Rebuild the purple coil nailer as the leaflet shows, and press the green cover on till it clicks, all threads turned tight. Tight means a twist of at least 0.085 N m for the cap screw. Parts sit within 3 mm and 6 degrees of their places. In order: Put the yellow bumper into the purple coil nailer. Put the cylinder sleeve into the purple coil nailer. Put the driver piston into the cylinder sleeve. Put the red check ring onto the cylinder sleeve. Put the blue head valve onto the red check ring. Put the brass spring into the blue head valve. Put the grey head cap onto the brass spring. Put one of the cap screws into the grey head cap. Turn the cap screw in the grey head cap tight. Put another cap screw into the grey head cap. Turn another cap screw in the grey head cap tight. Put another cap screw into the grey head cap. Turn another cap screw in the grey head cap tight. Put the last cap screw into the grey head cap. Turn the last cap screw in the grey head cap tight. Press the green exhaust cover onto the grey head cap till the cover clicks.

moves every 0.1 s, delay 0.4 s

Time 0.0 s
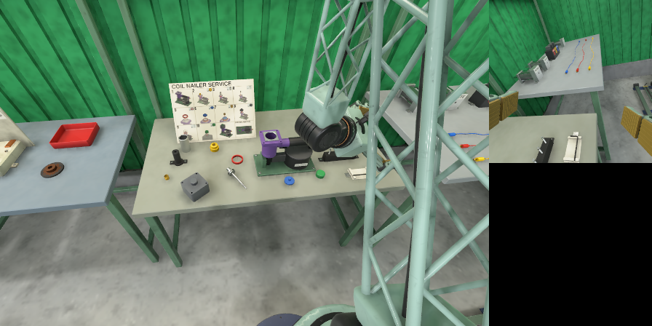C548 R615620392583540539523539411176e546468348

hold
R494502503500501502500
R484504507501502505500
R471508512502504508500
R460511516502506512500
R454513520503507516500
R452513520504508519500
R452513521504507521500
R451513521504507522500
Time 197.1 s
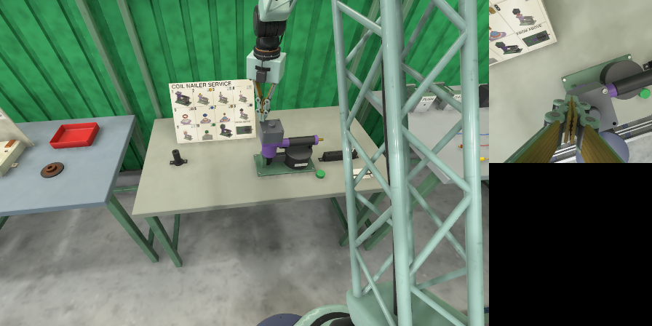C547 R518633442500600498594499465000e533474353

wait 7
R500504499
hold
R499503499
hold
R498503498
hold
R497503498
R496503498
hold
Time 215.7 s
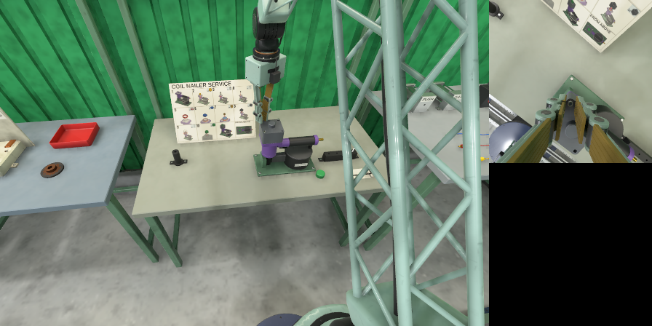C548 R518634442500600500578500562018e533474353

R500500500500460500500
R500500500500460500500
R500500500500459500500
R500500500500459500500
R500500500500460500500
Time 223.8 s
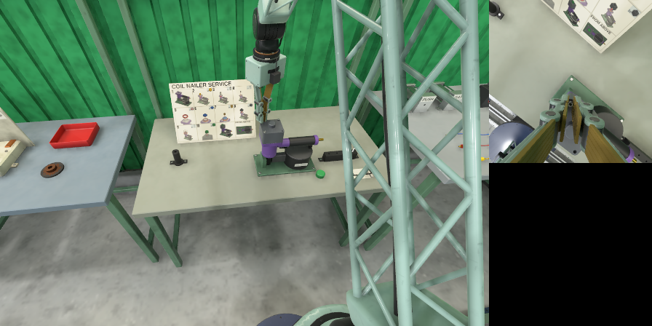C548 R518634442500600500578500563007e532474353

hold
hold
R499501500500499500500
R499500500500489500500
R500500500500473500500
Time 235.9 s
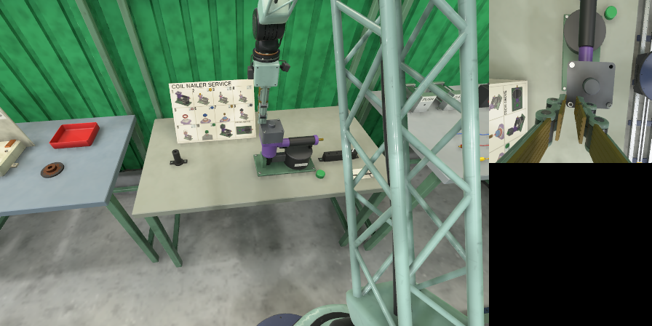C548 R518635442500600500510500400018e532474353

R500500500500460500500
R500500500500460500500
R500500500500471500500
hold
hold
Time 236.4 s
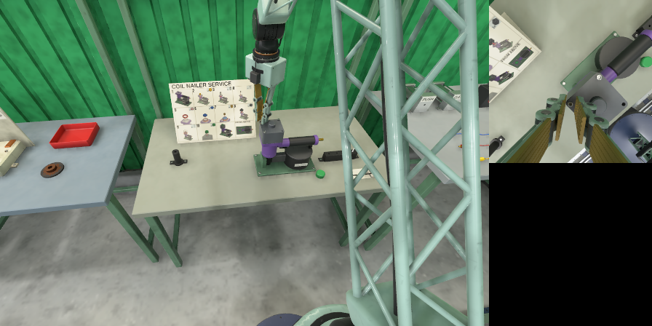C548 R518635442500600500576500435018e532474353

R500500500500500500482
R500500500500500500500
hold
hold
hold
hold
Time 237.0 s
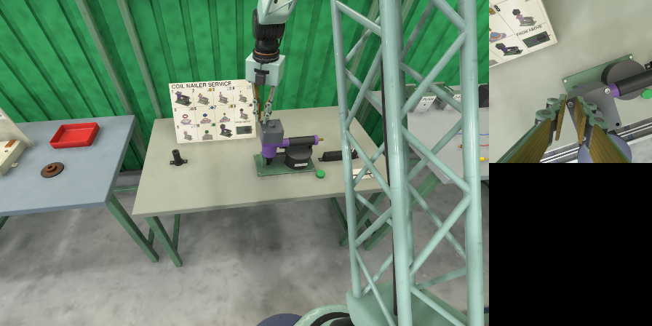C548 R518635442500600500593500464018e532474353

R500500500500501500500
R500500500500512500500
R500500500500529500500
R500500500500538500500
R500500500500540500500
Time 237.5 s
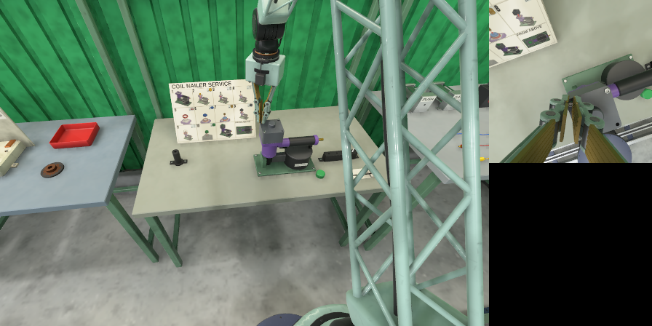C548 R518635442500600500593500464008e532474353

R500500500500540500500
R500500500500541500500
R500500500500541500500
R500500500500540500500
R500500500500540500500
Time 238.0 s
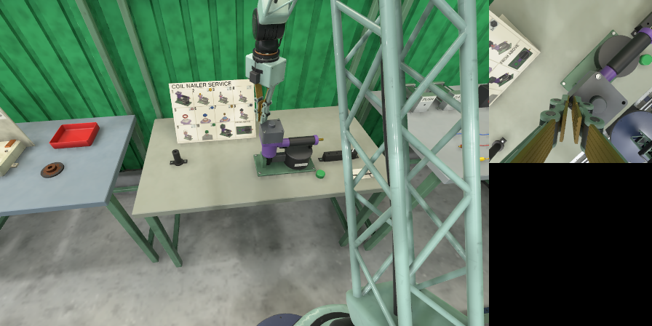C548 R518635442500600500563500422007e532474353

R500500500500540500500
R500500500500541500500
R500500500500541500500
R500500500500540500500
R500500500500540500500
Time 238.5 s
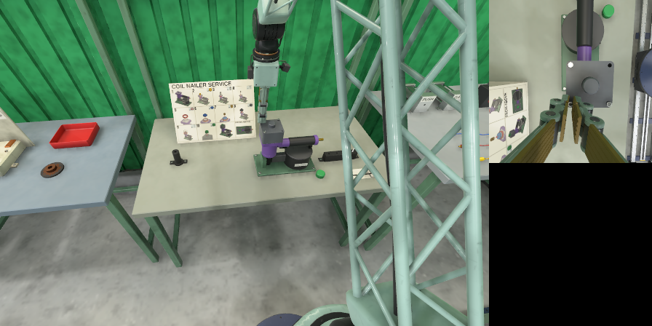C548 R518635442500600500491500400007e532474353

R500500500500541500500
R500500500500541500500
R500500500500540500500
R500500500500540500500
R500500500500540500500
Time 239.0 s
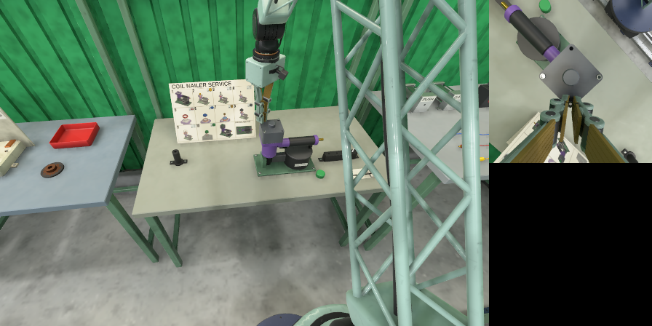C548 R518635442500600500424500435007e532474353

R500500500500541500500
R500500500500541500500
R500500500500540500500
R500500500500540500500
R500500500500541500500
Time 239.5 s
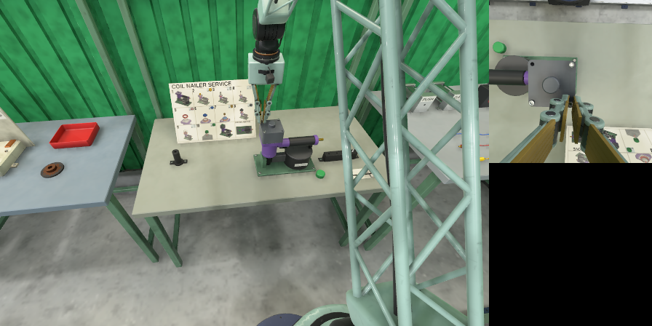C548 R518635442500600500400500507007e532474353

R500500500500541500500
R500500500500540500500
R500500500500540500500
R500500500500541500500
R500500500500541500500
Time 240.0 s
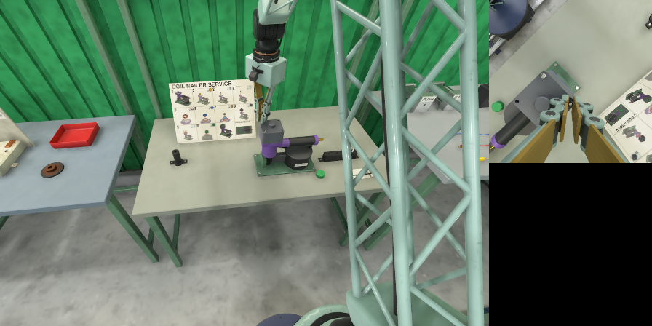C548 R518635442500600500434500575007e532474353

R500500500500541500500
R500500500500540499500
R500500500500540499500
R500500500500540500500
R500500500501539501500
